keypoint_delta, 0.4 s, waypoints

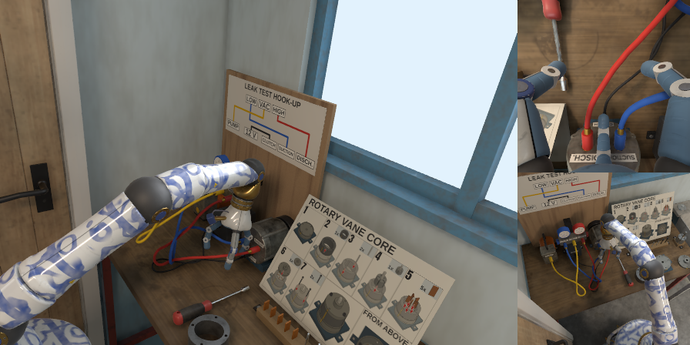R -28 650 866, -19 97 -15, -16 12 98, 103, tips 0 -60 147, 52 30 147, -52 30 147. Base. Camera 1536, 4 41 91, 99 -10 0

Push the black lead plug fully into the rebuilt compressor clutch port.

R506501505500499496499500505t500499500i500500500m500500500 B500500500
